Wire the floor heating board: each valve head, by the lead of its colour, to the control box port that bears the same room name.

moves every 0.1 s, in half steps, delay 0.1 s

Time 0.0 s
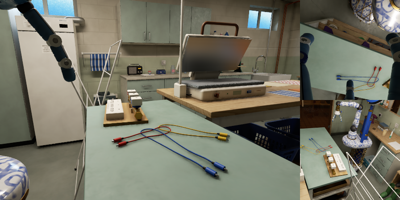C513 R454501307500600501480499598142t500418647i571541647m429541647e372439310

hold
B502504502
B508513506
B515525512
B522535517
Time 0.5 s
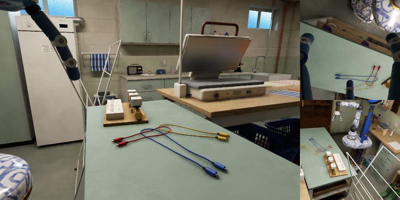C513 R456501314500600501478499597142t500418647i571541647m429541647e374439317

B526543521
B529549523
B530551524
B529549523
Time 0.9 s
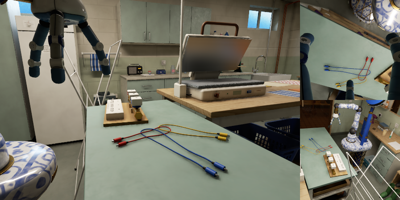C513 R464501343500600501471499596142t500418647i571541647m429541647e382439339

B526543520
B521534516
B514523511
B507511505
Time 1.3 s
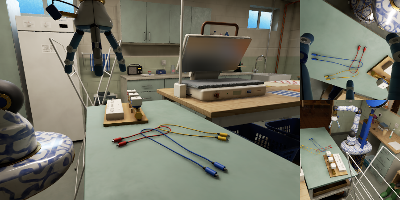C513 R468502364500600500467500594142t500418647i571541647m429541647e387439357

hold
hold
hold
hold
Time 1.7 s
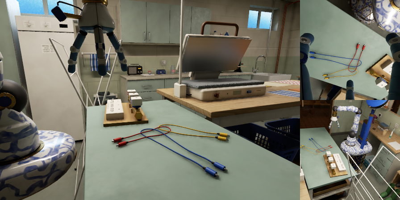C513 R469501365500600500466499594142t500418647i571541647m429541647e387439358

hold
hold
hold
hold
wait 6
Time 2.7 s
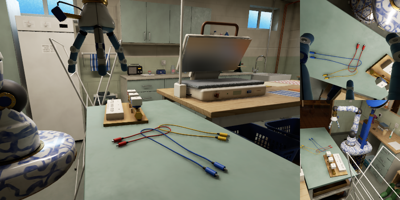C513 R469501365500600501466499594142t500418647i571541647m429541647e387439357

R504502499t500502500i498499500m502499500
R512506502498500499500t500508500i493496500m507496500
R522514503497498497500t500512500i490494500m510494500
R532520504495496496500t500511500i491495500m509495500
R537524503493496496500t500508500i491495500m509495500
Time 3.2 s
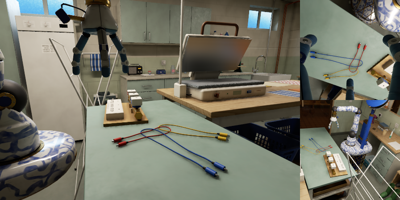C513 R472504365501600499465501594128t500428647i562536647m438536647e391439360

R541524505491496495500t500506500i491495500m509495500
R541524505492496493500t500505500i491495500m509495500
R542526505492496493500t500505500i491495500m509495500
R542526505492496493500t500507500i491495500m509495500
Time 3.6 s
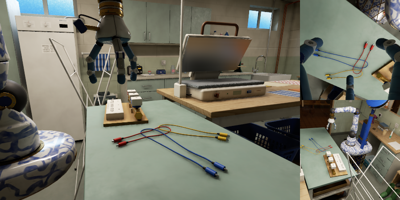C513 R481509366504600493463508593107t500436647i552530647m448530647e398438367

R541526505492496493500t500507500i491494500m509494500
R541526505492496493500t500508500i490494500m510494500
R541526505491496495500t500508499i490494496m510494496
R542526505491496495500t500508500i490494492m510494492
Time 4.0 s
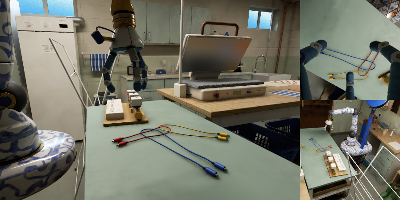C513 R490515367508599487461515591084t500445647i541524647m459524647e405438373

R543526503492496493500t500508500i490494488m510494488
R541524503492496493500t500510497i490494489m510494489
R541524505491496495500t500512492i490495493m510495493
R542526505491494495500t500512489i490495497m510495497
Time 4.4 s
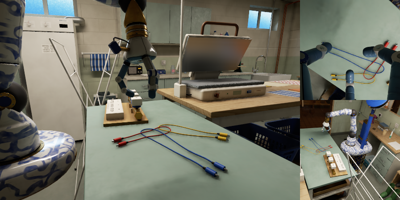C513 R499521367512597481459522588056t500456645i528516634m472516634e413440380

R542526505492494493500t500512489i494497499m506497499
R541526505492496493500t500510493i495497500m505497500
R541526505491496495500t500508497i495497500m505497500
R541526505491496495500t500506499
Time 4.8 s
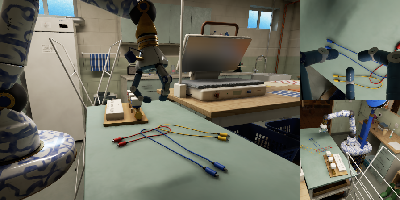C513 R508527368516596475456529585034t500471633i520512633m480512633e421443386

R541526503491496495500t500505500
R541524503492496493500t500505500
R542526505492496493500t500502499i499499499m501499499
R541526505491496495500t500504498i495497497m505497497
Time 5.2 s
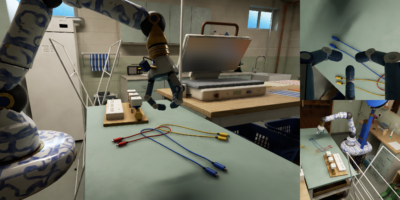C513 R518532369520593470455536582025t500477633i517510633m483510633e429448391

R541526505491496495500t500502500i501500500m499500500e534526530
R541528503491496495500t500502500i498499499m502499499
R539528502491496495500t500501501i502501501m498501501
R538530500491496495500
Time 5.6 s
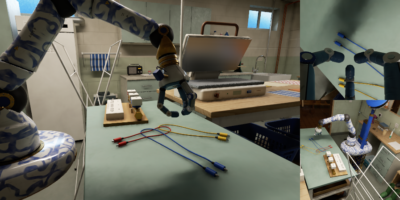C513 R527539370523590464454543578021t500480632i515509632m485509632e436453397

R538532500491496495500i502501501
R537532497491496495500m499501501
R533534494491496495500
R530534491491496495500
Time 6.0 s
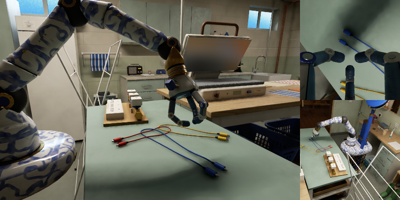C513 R535546369527587459453549574022t500480633i517509632m484509632e443460401

R526534490493496496500
R518530489
R510524489
R506516494
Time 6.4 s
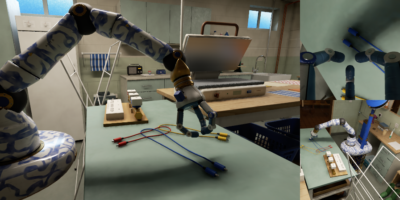C513 R540553366529585456453553571023t500480633i517510632m484510633e448464402

R503508497
R501504498
hold
hold
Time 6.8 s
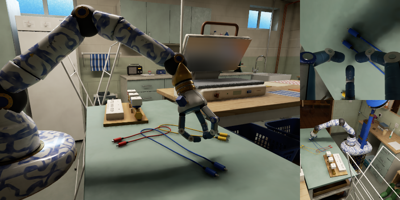C513 R540554366530585456453553571023t500480633i517510632m484510633e449465402

hold
R503508497
R507518492500498500500
R513532487500496500500
R516540484498494499500
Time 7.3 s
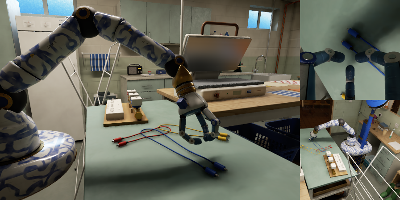C513 R541557365530585456452553570023t500480633i517510632m484510633e451467402

R518544483498492499500
R516540484500494500500
R511532485
R511524487
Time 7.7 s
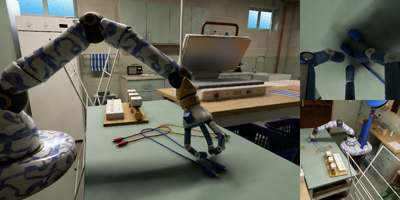C513 R545566361531585457449553568023t500480633i517510632m484510633e456472400

R507518492500498500500
R504510495
hold
hold
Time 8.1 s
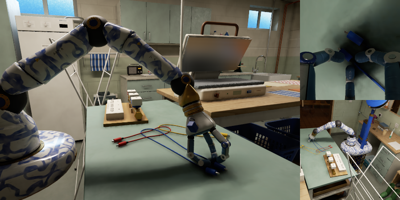C513 R546570360532585457449553567023t500480633i517510632m484510633e458474399

hold
R501504498501500498500t500503500i498499500m502498500
R503508497t500505500i496498500m504497500
Rt500505500m504497500
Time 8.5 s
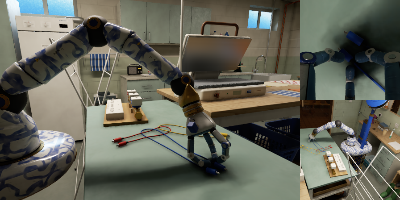C513 R546570360532585458449553568021t500482633i516509632m484509633e458474399

Rt500505500i496498500m505498500
Rt500499500i495498500m505498500
R500506500i495498500m505498500
R500506500i495498500m502499500
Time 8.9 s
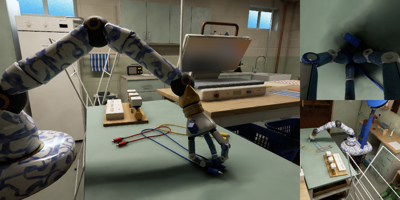C513 R547570359532585458449553568012t500485632i513506633m489506633e458474399

Ri495499500m500500499
Ri495499500
Rt500502499i497500498m504498498
Rt500504498i495499496m506496497
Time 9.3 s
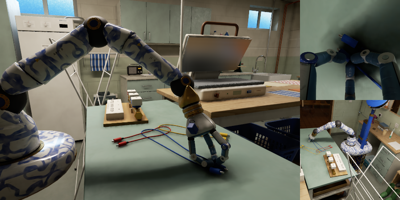C513 R546570359532585457449553568010t500483632i510504633m490506633e458474399

hold
Ri495499497
hold
Rt500502500
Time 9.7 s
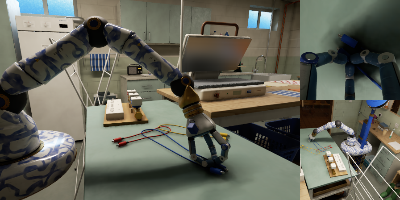C513 R546570360532585458449553567007t500486631i510504633m491505633e458474399

Rt500502500i494498496m506497496
Rt500503499i493498495m507496495
hold
Rt500503499i491497494m509496494
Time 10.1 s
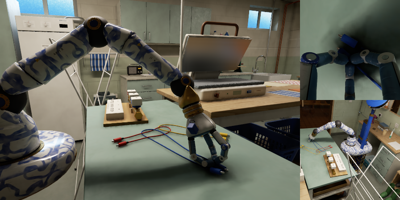C513 R547570360532585458449553567006t500487630i510504633m491504633e458474399

hold
Rt500503499i490496493m510495493
Rt500504499i489496492m511495492
hold
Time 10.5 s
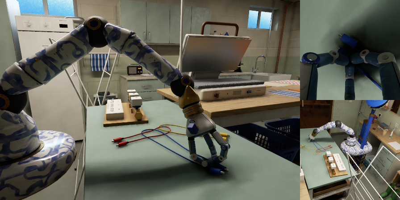C513 R547570360532585458449553567003t500490629i510503632m492503632e458474399

Rt500503500i488496492m512495492
R501500498
R501490498e496498505
R497476501503502499500t500503499i487496491m512495491
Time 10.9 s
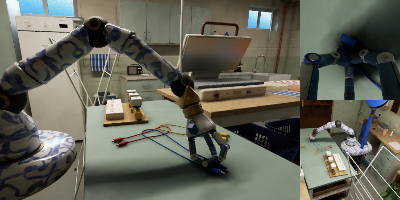C513 R547570359532585458449553568002t500491629i509502633m492502633e458474400

R492454512506504496500t500502500i488497493m511496493
R485434520511510491500t500501500i490498494m510497493
R476422536519516485500
R465418550528522479500t500502500i489497493m511496493
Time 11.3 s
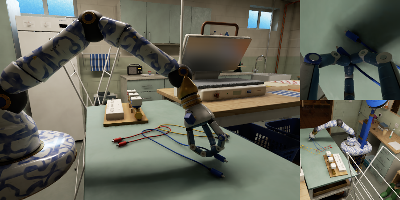C513 R544559363535585461456551574002t500491629i509502633m492502633e450465399

R459418560532528479500t500503499i488497492m512496492
R456420564534530479500i487496491m513495491
R458422566536528480500t500504498i486496490m514494490
R455422567538528481500
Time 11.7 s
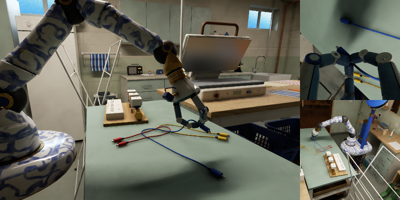C513 R536542376542587474480537591001t500491630i509502633m492502634e433451397

R455424567537528483500e423460486
R457426568538528485500t500505498
R456430572540528486500i486495490
R453438573540528488500
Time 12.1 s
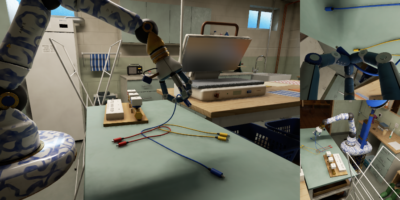C513 R527525391550586489503511599001t500492630i509502634m493502634e416443392

R448450582540528488500t500505497m514494489
R446462588542528488500i485495489
R444476589541528490500
R443488593542526493500
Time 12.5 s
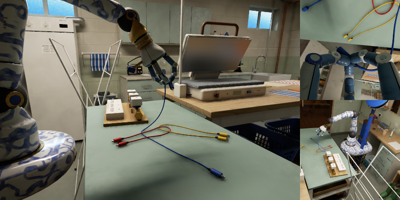C513 R515515409557582503523480595001t500492630i509502634m492502634e405439381

R442496595542524493500
R442500595544524493500
R440504594545524496500i486496490m513495490
R440506594545524498500i485495489m514494489
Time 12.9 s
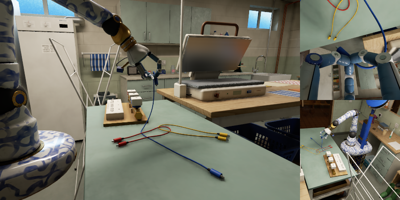C513 R503514430564575516538451579001t500492630i509502634m492502634e401438374

R443506593547522498500
R443510593547522498500
R444514589544520500500
R448520584542518501500
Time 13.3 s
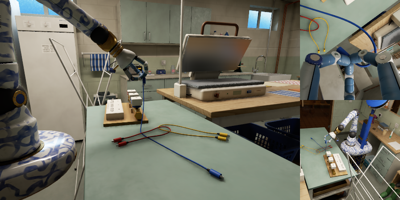C513 R490516450568567529548429551001t500492630i509502634m492502634e400438377

R460528565534512500500
R471534545525508502500
R484532524515504500500
R493524508508502501500t500504498i487496491m513495491
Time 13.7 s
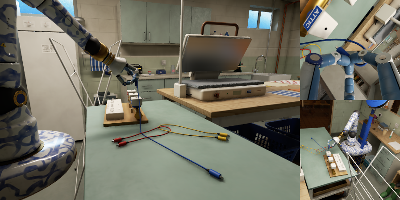C513 R482523463571560536552420530001t500492630i509502634m492502634e400439385

R499512502t500503498i489497492m511496492
hold
hold
hold
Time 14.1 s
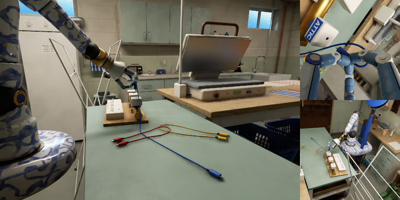C513 R482525464571560537553420528001t500492631i509502634m492502634e400439386

hold
hold
R502498501
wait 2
R501498498
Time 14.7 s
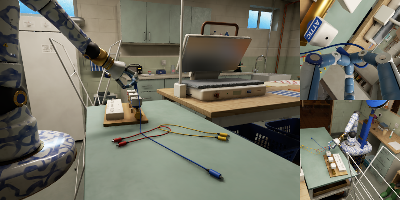C513 R482525464571560537553420528001t500492631i509502634m492502634e400439386

hold
R500500500
R498508499502502501500
R496518499
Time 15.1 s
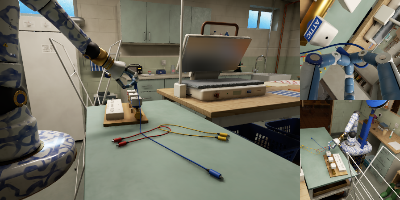C513 R482525464571560537553420528001t500492631i509502634m492502634e400439386

R495524496504502501500
R497524497504502501500
R498520499504502501500
R498514499
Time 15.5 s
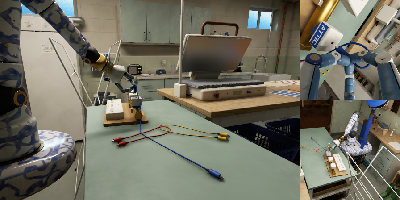C513 R481530463571560537554420525001t500492631i509502634m492502634e400440389

hold
hold
hold
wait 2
R502502501
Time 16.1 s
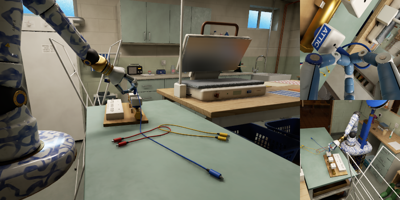C513 R481531463571560537554420525001t500492631i509502634m492502634e400440389

R504506501
R504510501
R504510499
R504506499
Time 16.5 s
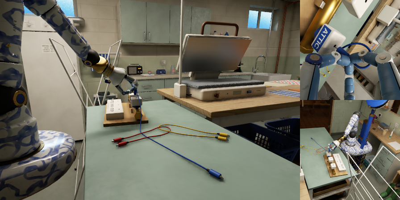C513 R482532463571560537554420525001t500492631i509502634m492502634e401440391

R506504500
R506504500
R504506499
R500508500
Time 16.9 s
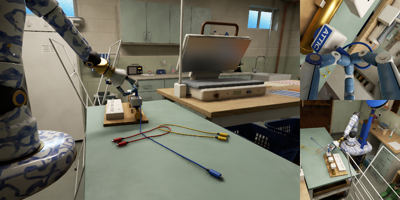C513 R483534463571559537554420525001t500492630i509502634m492502634e401441393

R498512499i487496491m513495491
R497514501t500504498i486495490m514494490
R499516502t500505497i485494489m515493489
R500518500
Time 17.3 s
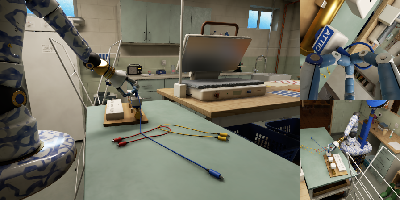C513 R483535463571559537554419524001t500493630i509503634m492504634e402441394

R500520500
R501520503
R499522502
R501500503500500500500
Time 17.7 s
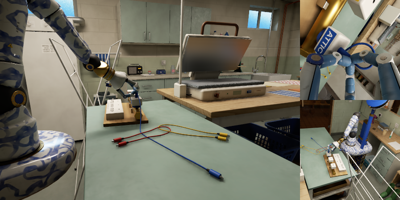C513 R483536463572559538554419524001t500494630i509505634m492505634e402441395

R503498503499500502500
R503502503
hold
hold
